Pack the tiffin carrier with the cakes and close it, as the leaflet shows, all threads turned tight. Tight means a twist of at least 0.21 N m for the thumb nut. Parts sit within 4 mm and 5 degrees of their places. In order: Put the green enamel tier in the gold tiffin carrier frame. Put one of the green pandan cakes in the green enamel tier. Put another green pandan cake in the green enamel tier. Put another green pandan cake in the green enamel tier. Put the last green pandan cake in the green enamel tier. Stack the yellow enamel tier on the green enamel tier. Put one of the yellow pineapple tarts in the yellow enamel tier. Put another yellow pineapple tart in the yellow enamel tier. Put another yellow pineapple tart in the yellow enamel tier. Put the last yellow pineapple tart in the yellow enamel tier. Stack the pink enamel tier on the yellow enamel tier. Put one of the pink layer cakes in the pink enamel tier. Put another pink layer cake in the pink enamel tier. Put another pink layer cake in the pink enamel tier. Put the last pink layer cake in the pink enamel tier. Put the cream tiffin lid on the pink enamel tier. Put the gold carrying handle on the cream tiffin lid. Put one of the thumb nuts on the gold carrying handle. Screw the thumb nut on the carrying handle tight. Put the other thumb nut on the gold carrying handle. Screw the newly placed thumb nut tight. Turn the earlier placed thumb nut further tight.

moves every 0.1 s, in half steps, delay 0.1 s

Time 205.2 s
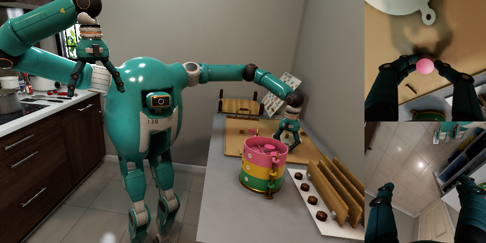C519 R436536421500600501583500555126t500425646i512574647m488574647e368510423 L627617494500600500571500430032t500527646i512480647m488475647e591541557

Lt500498500i500501500m500502500
Lt500495499i500503499m500504499
hold
L499486497t500495498i500504498m500504499
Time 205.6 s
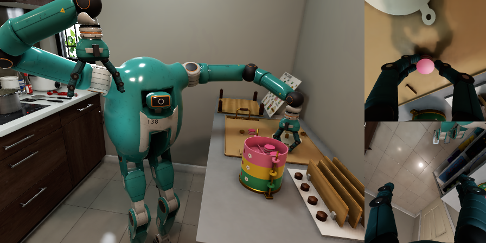C519 R436536421500600501583500555126t500425646i512574647m488574647e368510423 L627617494500600500571500430030t500526646i512482647m488475647e591541557

L498460496t500494498m500504499
L487436483i500505498m500505499
L469426462500502500500t500494499
L458422449500504500500m500505499
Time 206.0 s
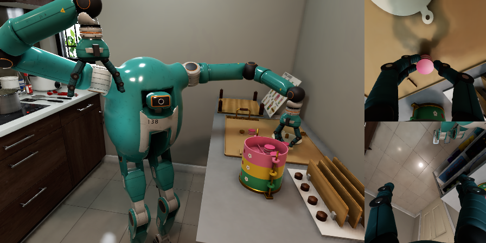C519 R436536421500600501583500555126t500425646i512574647m488574647e368510423 L626609492501600500571500429028t500525645i512483646m488476646e591538557

L455422443
L454424442500502500500
L452426440500504500500
L451430438
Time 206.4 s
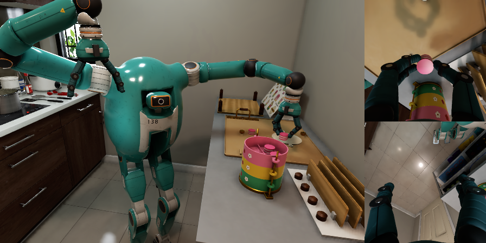C519 R436536420500600501583500555126t500425646i512574647m488574647e368510423 L616592480501600500569499428027t500524645i512483646m488477646e591533551

L447438433502502501500
L443448428499504502500
L440456426499504502500
L439466423500504500500e483484427
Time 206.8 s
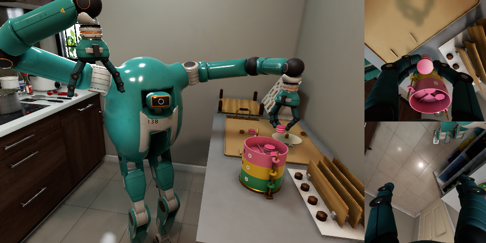C519 R436536421500600501583500555126t500425646i512574647m488574647e368510423 L604578466500600500567500426026t500524645i512483646m488477646e590530538

L437478419e479486422
L433488417500502500500
L435496418500504500500
L435496418
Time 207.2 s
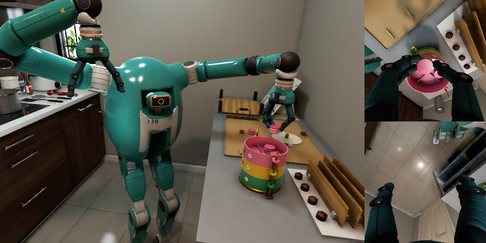C519 R436537421500600501583500555126t500425646i512574647m488574647e368510423 L589573448500600500566500425026t500523645i512484646m488477646e585527521

L435500418498504499500
L442506430
L460514450
L479516473
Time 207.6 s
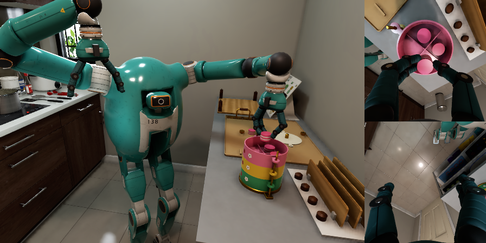C519 R435536420500600501583500555126t500425646i512574647m488574647e368510423 L575573431500600500564500423026t500523645i512484646m488477646e577527504

L494508491
L500502500
hold
hold
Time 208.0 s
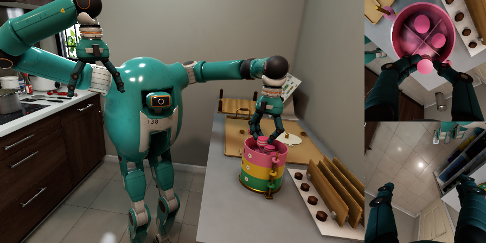C519 R436536421500600501583500555126t500425646i512574647m488574647e368510423 L573575428500600500564500423026t500523645i512484646m488477646e575528501

L500518500500502500500
L498538499
L499550502
L499548502
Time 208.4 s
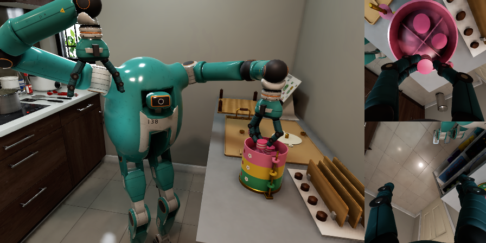C519 R436536421500600501583500555126t500425646i512574647m488574647e368510423 L572579428500600500563500422026t500523645i512484646m488477646e575531501

L500538500
L498526499
L500518500501500503500
L500512500
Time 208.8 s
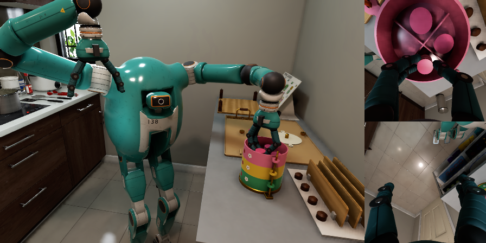C519 R436536421500600501583500555126t500425646i512574647m488574647e368510423 L572588428500600500563499422026t500523645i512484646m488477646e576535502

hold
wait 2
L500500500t500497499i500502499m500502499
Lt500501500i500501500m500501500
Lt500502500i500498500m500498500
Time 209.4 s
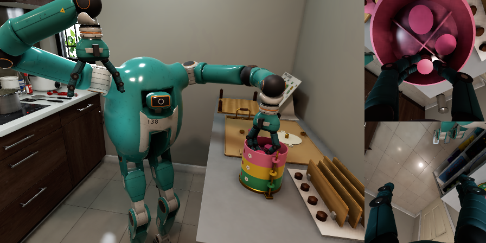C519 R436536421500600501583500555126t500425646i512574647m488574647e368510423 L572589428499600500563501422026t500523645i512484646m488477646e576536502

Lt500503500i500497500m500497500
Lt500503500i500495500m500495500
Lt500503500
Lt500501500i500493500m500499500
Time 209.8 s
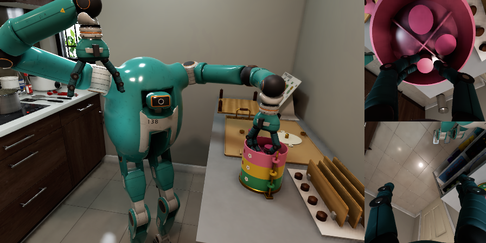C519 R436536421500600501583500555126t500425646i512574647m488574647e368510423 L572589428499600500563501422031t500526645i512481646m488475646e576536502

hold
hold
hold
hold
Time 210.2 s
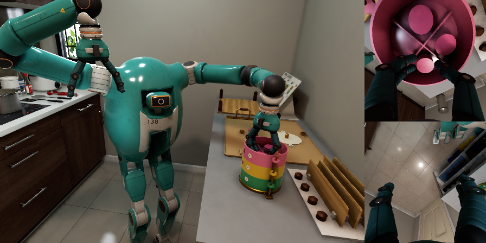C519 R436536421500600501583500555126t500425646i512574647m488574647e368510423 L572589428499600500563501422037t500528645i512474646m488473646e576536502

hold
L502474501t500504500i500495500m500496500
L501442503501502498500
L503416511501512498500
L508412526500520500500
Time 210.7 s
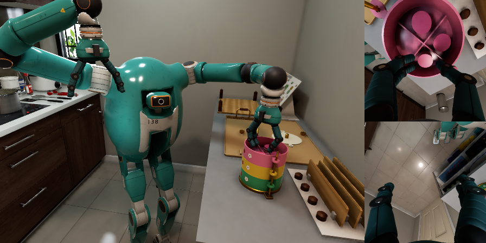C519 R436536421500600501583500555126t500425646i512574647m488574647e368510423 L572581428500600500561500421043t500531645i512470646m488470646e576533502

L515432556500528500500
L521464585500532500500
L526492600502532501500
L526508604502532501500
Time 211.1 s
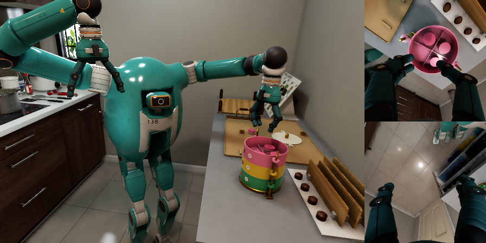C519 R436537420500600501583499555126t500425646i512574647m488574647e368510423 L576568442500600500543500410045t500532645i512469646m488470646e581526512

L526520604501534503500
L525526602501534503500
L524532599500532500500
L524534599500532500500
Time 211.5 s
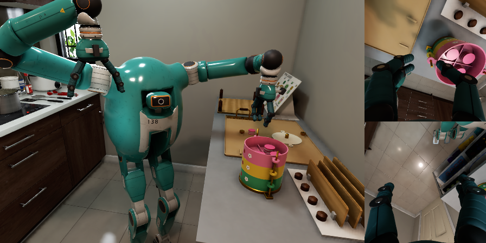C519 R436536421500600501583499555126t500425646i512574647m488574647e368510423 L582573465500600500519500402045t500532645i512469646m488470646e589527535

L525538597502532501500
L525540594502532501500
L524542596499534502500
L524542596499534502500
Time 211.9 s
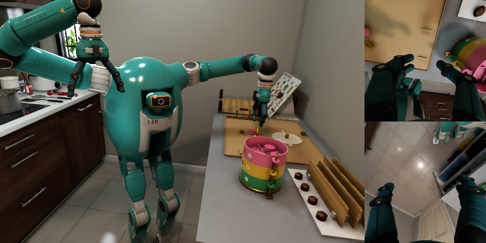C519 R436536421500600501583499555126t500425646i512574647m488574647e368510423 L588581487500600500494500400045t500532645i512469646m488470646e590528558

L524544596500532500500
L524544596500532500500
L524544596500532500500
L525542594500532500500
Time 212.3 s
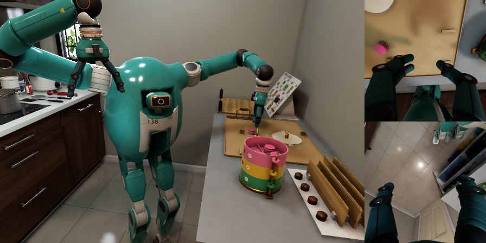C519 R436536421500600501583499555126t500425646i512574647m488574647e368510423 L593591508500600500469500405045t500532645i512469646m488470646e584523579

L525542594500534500500
L524542596500534500500
L524544596500532500500
L524542592500532500500e465480535
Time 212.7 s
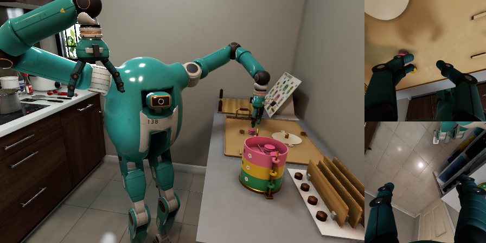C519 R436536421500600501583499555126t500425646i512574647m488574647e368510423 L599601529500600500446500416045t500532645i512469646m488470646e574515592

L520532575500526500500
L515522553500518500500
L507514527500510500500
hold
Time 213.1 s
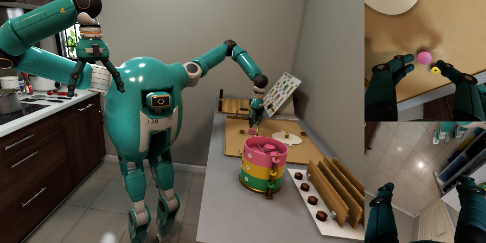C519 R436536421500600501583500555126t500425646i512574647m488574647e368510423 L603607544500600500433500426045t500532645i512469646m488469646e568512597

L500500500
hold
L500502500
L499518497
L500536493
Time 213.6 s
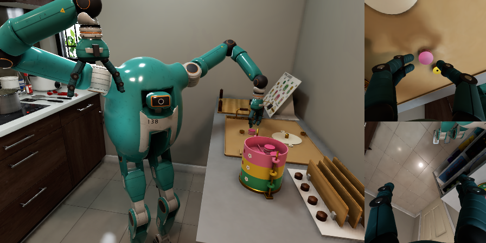C519 R436536421500600501583500555126t500425646i512574647m488574647e368510423 L603608544500600500432500427045t500532645i512469646m488470646e568512598

L500542493501500498500
L498538499
L499522502
L500506500
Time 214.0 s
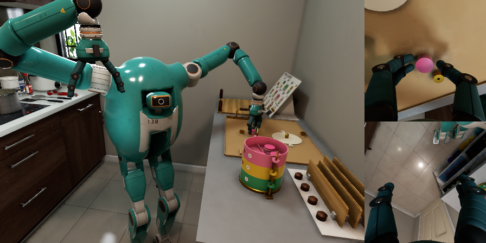C519 R436536420500600501583500555126t500425646i512574647m488574647e368510423 L603616543500600500432500427045t500532645i512469646m488470646e571515595

hold
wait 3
Lt500495500i500504500m500505500
hold
Lt500495500i500504500m500505500
